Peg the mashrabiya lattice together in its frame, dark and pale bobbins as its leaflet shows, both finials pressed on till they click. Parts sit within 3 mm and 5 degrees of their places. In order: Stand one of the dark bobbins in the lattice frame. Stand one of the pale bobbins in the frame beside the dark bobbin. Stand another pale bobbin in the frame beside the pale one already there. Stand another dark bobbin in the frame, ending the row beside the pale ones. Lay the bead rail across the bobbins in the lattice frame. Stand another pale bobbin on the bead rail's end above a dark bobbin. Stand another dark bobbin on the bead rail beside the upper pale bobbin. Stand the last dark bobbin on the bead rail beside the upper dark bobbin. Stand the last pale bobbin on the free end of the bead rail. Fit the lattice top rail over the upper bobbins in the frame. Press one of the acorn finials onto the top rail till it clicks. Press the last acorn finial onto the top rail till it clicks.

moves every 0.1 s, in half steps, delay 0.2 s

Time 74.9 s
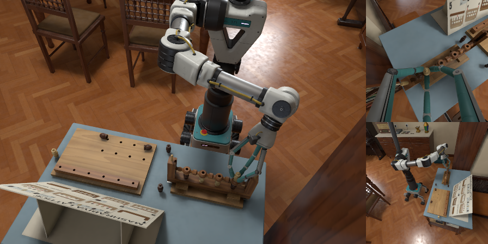C550 R551707362465586463468526591016t500485699i512507699m487507699e497635427

R503496503i502501499m498501499
Rt500497500i502501500m498501500
R504490504i505502500m497502500
R507484507t500498500i504502500
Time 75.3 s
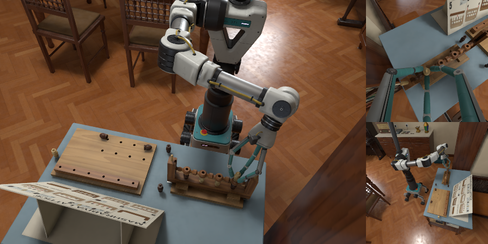C550 R551707362465586463468526591021t500482699i513508699m485508699e497635427

R510470515t500499500i503502500m498501500
R512456525499500501500t500498500i502502500m498501500
R503444544499498501500
R489438561497498503500
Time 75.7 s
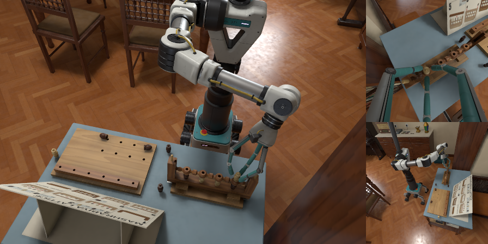C550 R552705363465586463468526591028t500480699i518510699m482510699e497634427

R468442577496496504500
R447454590496496504500e433440530
R429476598497496506500e417446535
R418494601497496506500
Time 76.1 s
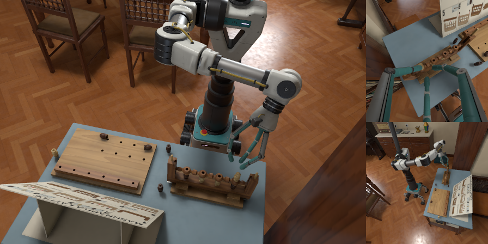C550 R551696371465585461466527590031t500478699i519511699m481511699e493628429

R411514600499496504500
R406524596499496504500
R403534590497496506500
R403540587
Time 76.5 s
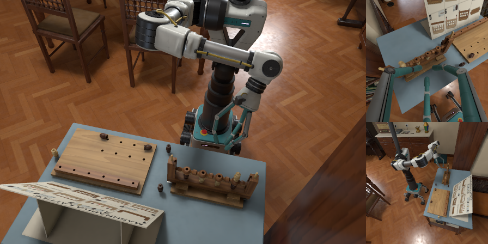C550 R538693386464583457463529588031t500478699i519511699m481511699e478621435

R403550582497498506500e408516542
R404558575497496506500e412522546
R407568566497496506500e415528546
R411574556496496504500
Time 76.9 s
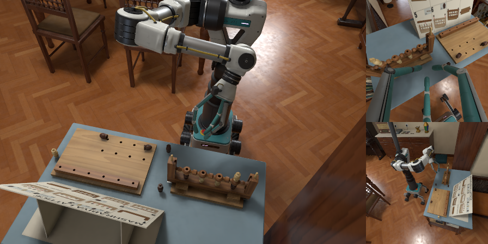C550 R522700400463581455460530587031t500478699i519511699m481511699e462622442

R419580542496496504500
R429582529
R447570513499498504500
R465556502
